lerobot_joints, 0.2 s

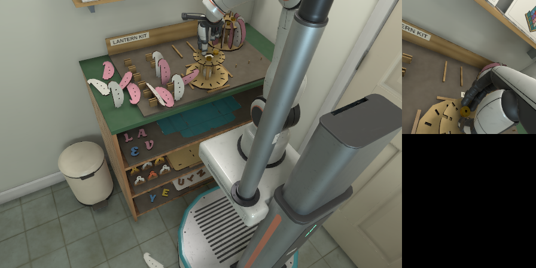R joints 4 2 123 -40 28 41, 594 -66 1011, -1 0 -100, 90 -43 -1, 24, tips 21 43 177, 33 89 178, 9 89 178, -14 57 93, -30 55 85. Torso joints 533. Base. Camera -336 526 1699, 55 -37 -75, -49 -87 7
{"j1.pos": 3.7, "j2.pos": 1.5, "j3.pos": 123.3, "j4.pos": -40.5, "j5.pos": 28.2, "j6.pos": 41.3, "grip.pos": 18, "thumb_x.pos": 21.3, "thumb_y.pos": 43.4, "thumb_z.pos": 176.7, "index_x.pos": 33.3, "index_y.pos": 89.0, "index_z.pos": 178.4, "middle_x.pos": 8.6, "middle_y.pos": 88.7, "middle_z.pos": 177.6, "ring_x.pos": -13.9, "ring_y.pos": 57.0, "ring_z.pos": 93.4, "little_x.pos": -30.0, "little_y.pos": 55.4, "little_z.pos": 85.0, "t1.pos": 533.0, "forward.pos": 0.0, "left.pos": 0.0, "turn_left.pos": 0.0}

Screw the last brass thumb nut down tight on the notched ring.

{"j1.pos": 5.4, "j2.pos": 1.2, "j3.pos": 124.0, "j4.pos": -33.5, "j5.pos": 24.4, "j6.pos": 32.7, "grip.pos": 11, "thumb_x.pos": 21.2, "thumb_y.pos": 47.8, "thumb_z.pos": 176.7, "index_x.pos": 33.3, "index_y.pos": 82.8, "index_z.pos": 177.6, "middle_x.pos": 8.6, "middle_y.pos": 85.2, "middle_z.pos": 177.6, "ring_x.pos": -13.9, "ring_y.pos": 57.0, "ring_z.pos": 92.7, "little_x.pos": -29.5, "little_y.pos": 55.4, "little_z.pos": 85.0, "t1.pos": 533.1, "forward.pos": 0.1, "left.pos": -0.1, "turn_left.pos": 0.0}
